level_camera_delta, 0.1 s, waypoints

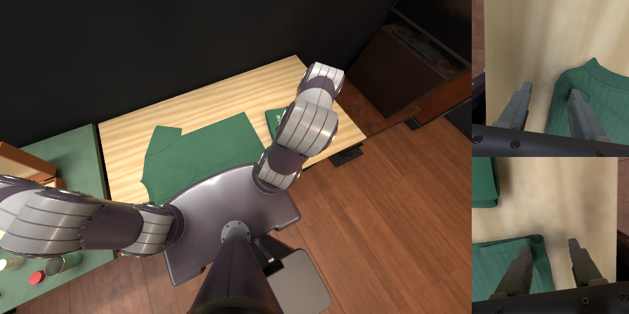R 190 797 273, 2 100 4, 42 3 -91, 50. L -368 797 10, -5 100 2, -42 -4 91, 50. Base. Camera 834, 0 93 36, 100 0 0

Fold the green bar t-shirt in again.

R497473505503500498503 L497473505500500503500 B500500500
